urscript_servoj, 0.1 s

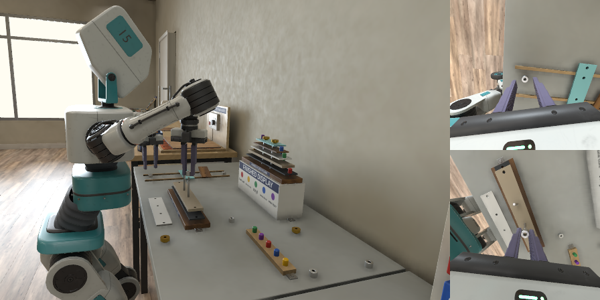R joints 123 33 -103 119 -63 82 26, 344 -102 161, 0 0 -100, 82 -58 0, 21. L joints 101 97 -98 131 -89 93 -47, 295 402 60, 1 0 -100, 99 17 1, 45. Torso joints 303. Base. Camera -3 -1174 477, 41 89 -20, 91 -41 4
servoj([2.1533, 0.5750, -1.8037, 2.0786, -1.1008, 1.4341, 0.4546]) # right
rq_move(213) # right
servoj([1.7608, 1.6922, -1.7036, 2.2779, -1.5567, 1.6230, -0.8142]) # left
rq_move(166) # left
set_torso([0.303])
set_base([0.000, 0.000, 0.0000])

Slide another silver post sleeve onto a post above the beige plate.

servoj([2.1309, 0.5742, -1.8200, 2.0947, -1.1322, 1.4098, 0.4673]) # right
rq_move(255) # right
set_base([0.000, 0.000, -0.0001])
